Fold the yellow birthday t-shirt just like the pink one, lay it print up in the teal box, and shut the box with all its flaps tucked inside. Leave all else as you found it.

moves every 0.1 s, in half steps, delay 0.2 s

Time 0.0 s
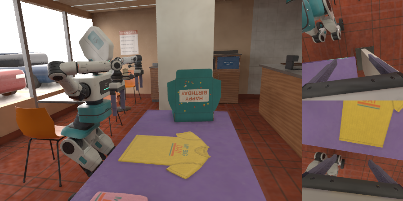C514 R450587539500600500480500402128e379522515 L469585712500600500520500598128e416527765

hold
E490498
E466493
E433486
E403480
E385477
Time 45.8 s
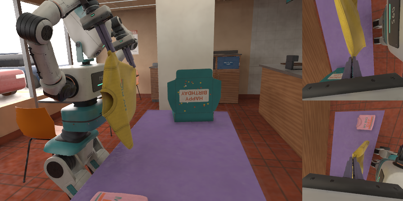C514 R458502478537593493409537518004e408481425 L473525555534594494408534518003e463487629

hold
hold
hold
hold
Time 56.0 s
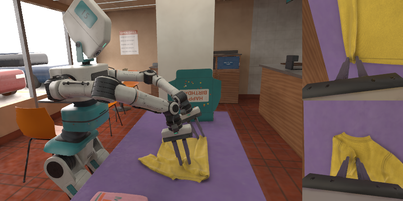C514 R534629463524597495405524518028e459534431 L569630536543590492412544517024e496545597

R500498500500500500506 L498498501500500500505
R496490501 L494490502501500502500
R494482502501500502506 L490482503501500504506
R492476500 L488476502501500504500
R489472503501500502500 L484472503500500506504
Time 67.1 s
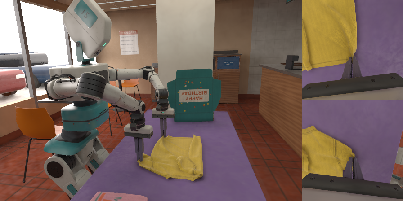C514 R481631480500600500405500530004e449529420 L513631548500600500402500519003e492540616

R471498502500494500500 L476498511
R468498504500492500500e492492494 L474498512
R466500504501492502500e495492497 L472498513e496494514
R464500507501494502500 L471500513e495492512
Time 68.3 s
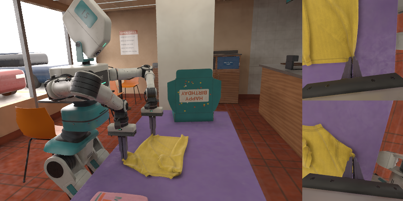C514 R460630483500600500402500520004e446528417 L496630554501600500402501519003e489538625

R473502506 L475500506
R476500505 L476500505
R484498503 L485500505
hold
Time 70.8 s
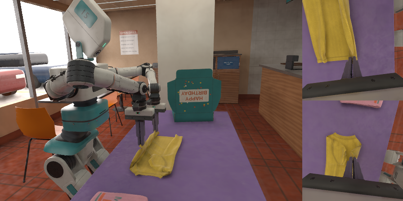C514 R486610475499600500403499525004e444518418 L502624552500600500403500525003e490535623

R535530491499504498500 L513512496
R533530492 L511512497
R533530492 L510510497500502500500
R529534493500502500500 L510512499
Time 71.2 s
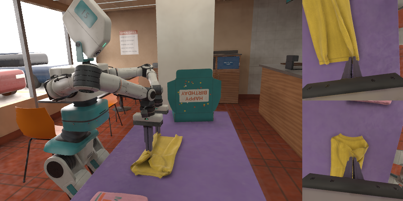C514 R494616473500600500404500528004e448523421 L506627551500600500404500528003e491536621

R527536492 L510512499
R525534492 L508512498500502500500
R513522496 L504508499
hold
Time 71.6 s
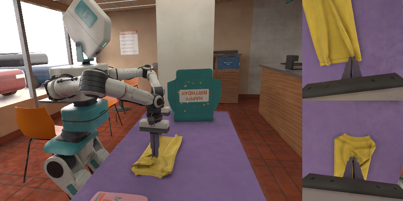C514 R502625471499600500404499529004e453529424 L508629551500600500404500529003e491538620

hold
R500498500
hold
R500500500499500498500 L500500500499500498500
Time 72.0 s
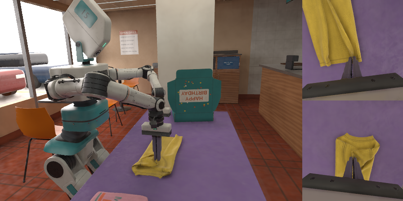C514 R503627471500600500404500529004e453529424 L508630551500600500404500529003e491539620

R499504498499500490500e494492495 L498502501500500492500
R499510498497500482500 L498506501498500486500
R498510499496500478500 L499506502497500482500
R498506499496500478524 L498502501497500484522
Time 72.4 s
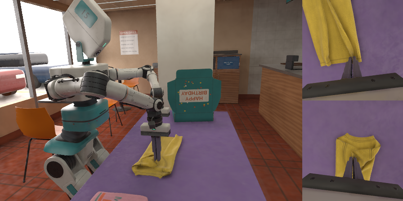C514 R503627471505600499404505529004e452528423 L508631551504600499404504529003e491538620

R498502499498500486500 L498500499499500490500
hold
hold
hold
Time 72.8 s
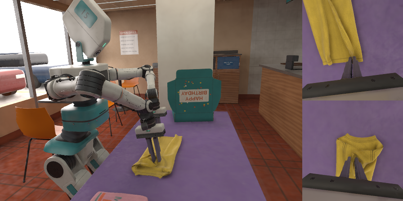C514 R502628471518598497406518529026e449527421 L508631551514599498405514529003e490538622

hold
R502500499 L502500499
R511500497 L511500497
R522500496 L521500494
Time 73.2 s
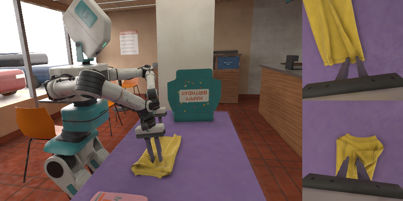C514 R502628471517598497406518529028e449527421 L508631551514599498405514529025e490538622

R527502494 L527500492
R529500493 L529500493
R531500493 L531500493
R531500493 L531500491
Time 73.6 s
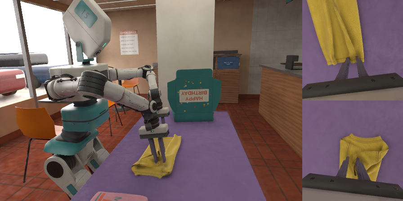C514 R507629469517598497406517529028e450528422 L513631549514599498405514529025e491538621

R531500493 L531500491e505498488
R529496493 L531496491e504494484
R527488494 L527490492
R523480493 L523480493
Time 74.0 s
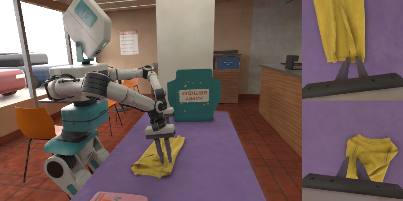C514 R515628468517599497406517529028e453529424 L520631547513599498405514529025e492538617

R517468495e502480506 L518466497
R514456498 L514456498
R510446497 L510446497
R505442496 L506442498
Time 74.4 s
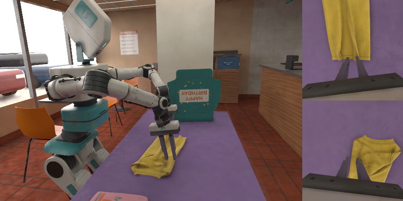C514 R519623467517598497406517529028e453527425 L524625546514599498405514529025e492536616

R502444499 L502446499
R500456500 L500456500
R500476500 L500474500
R500492500
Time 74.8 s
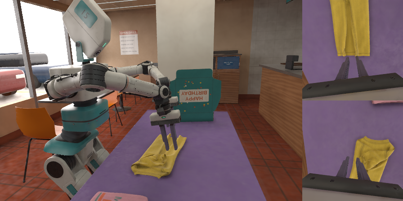C514 R520610466517598497406518529028e451521424 L525612546514599498405514529025e492530617

hold
hold
R485502521496490499503 L510502497496488501503
R471502542494478500504 L519502494494476502504
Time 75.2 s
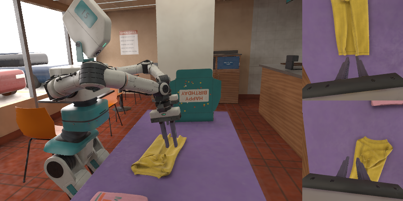C514 R520608466517598497406517529028e451521424 L525611546514599498405514529025e492530617

R467500550492474500500 L521500494496472501500
R469502549491472498500 L519500494496472501506
R469504551491472498500 L519502494494472502500
R471502550492474500503 L519502494494472502500
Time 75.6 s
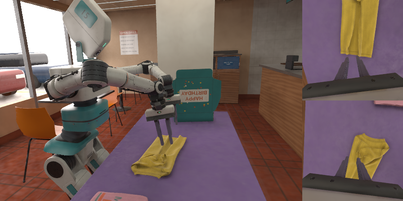C514 R514609475518598494403519512032e452519426 L529611545513599497402513512031e492530615

R476502551492474500500e518486530 L519502492496472501500
R478504551493474498500e518486532 L517502493496472499504
R480504550493474498500 L515500493496472499500
R484504551492474500503 L515500493496472501500
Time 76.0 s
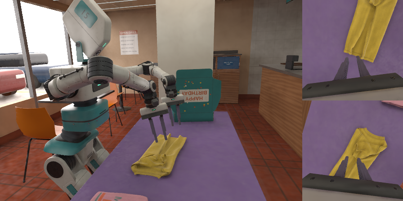C514 R508609486521597492403520490035e456517432 L533612543512599496401512489035e493531613

R488506550492474500500 L515502493494472502500
R492506548491474498500 L515504493494470500504
R496504549493472498500 L510502493496472499500
R501504550494474500503 L508502493496472501500
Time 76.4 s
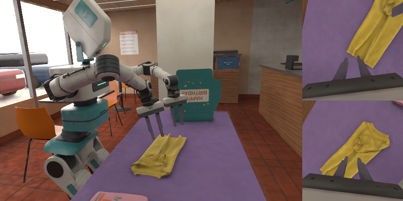C514 R505610497524597490407520469038e460515440 L536612542513599495406510467039e494532611

R504506549492474500500 L508504493496474501500e502498491
R507506550492474502500 L509506495496474501500e502498491
R507508550492474502500 L508504493496474499500e502498491
R507510550492474502500 L508508491496476499503
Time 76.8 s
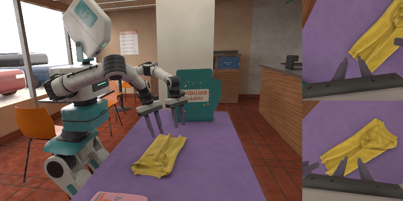C514 R505612509526596489415517449041e465516450 L539613540513599495415508448039e494533609

R509510550494474502500 L508508491496476499500
R509510552494474500503 L506508494496476501500
R509512552494474500500e510504553 L506510492496476501500
R509512552492476502500e508506554 L506512492496474499500
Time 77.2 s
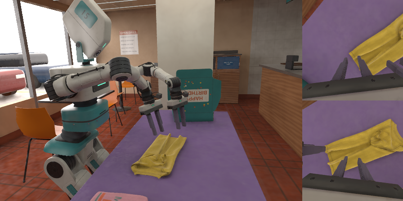C514 R507614520526596489427512433041e468519460 L540614539514599494427506432041e494533607

R509512552492476502500e509520550 L506514492496474499500
R508516554494474500500e506522548 L505514490496476499500
R510516555494474500500 L503514491496476499500
R510516553492474502500 L502514493496474501503
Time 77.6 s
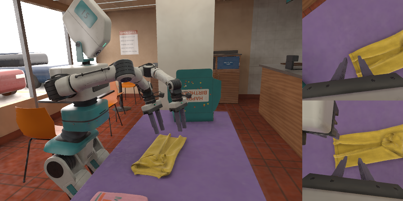C514 R509617532527596488441507419044e471521472 L542617537515599494442504419042e495534605

R510516555492474502503 L502516493496474501500
R509516552494476500500 L502514491496478499500
R507508531498486499500 L500508494498488499500
R503502510 L499502498500496500500
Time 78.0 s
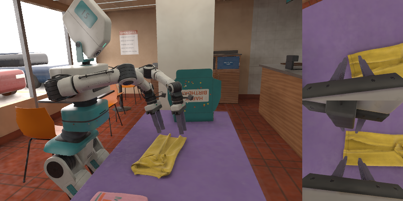C514 R511621545528595488461500408047e471528487 L542621535516599494461500408045e495537603

hold
L500500500
R500500500500500500500
hold
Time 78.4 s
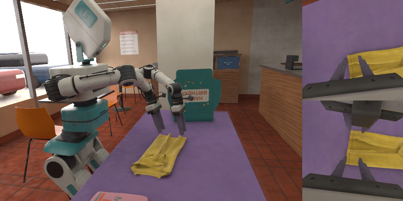C514 R511621547529595488462500407047e471528488 L542621534516599494463500407045e495537602

hold
R500514500e503518497 L499516498
R499530498e505534496 L499530498
R499534498e503532497 L499536498
R500530500 L499532498
R500526500 L499526496
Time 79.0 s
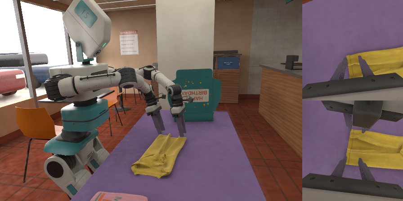C514 R511624546528595488462500407047e471532488 L542624534516599494462500407045e495538601

R500522500 L499522496
R498518501 L499518498
R498514501500500500497e501518498 L500516500
R500508500500500500509
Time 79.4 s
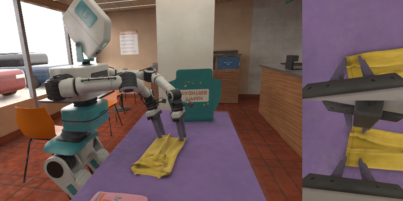C514 R511630546529595488462500407047e471536488 L542631533516599494462500407045e496542600

hold
hold
hold
hold
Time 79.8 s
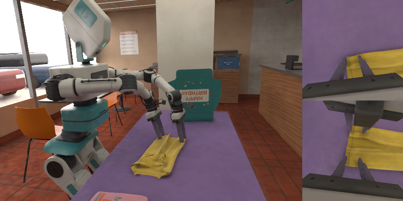C514 R511632546529595488462500407045e471539488 L542632533516598494462500407045e496542600

hold
R499504498500500500490 L500506500500500500490
R499504498500500500490 L500506500500500500490
R500504500500500500490 L498506501500500500490
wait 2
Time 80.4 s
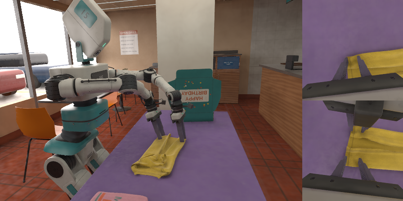C514 R511632546529595489462500407036e471538488 L542632533517598494463501407036e496542600

hold
R499504498501500502490 L499506502499500502490
R499504498501500502490 L499506502499500502490
R500504500 L500506500500500500504
hold
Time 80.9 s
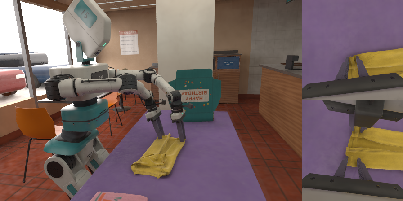C514 R511632546529595489462501407036e471538488 L542632533516598493463500407026e496543600

R500504500498500501504
hold
R500504500500498500494 L499506502501500502490
L499506502501500502490
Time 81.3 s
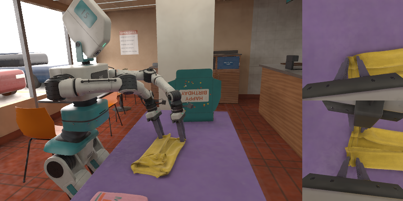C514 R511632546529595488462500407026e471539488 L542632533517598493463500407030e495543600

L499506502500500500490
R500504500500500500490 L499506502500500500490
hold
hold
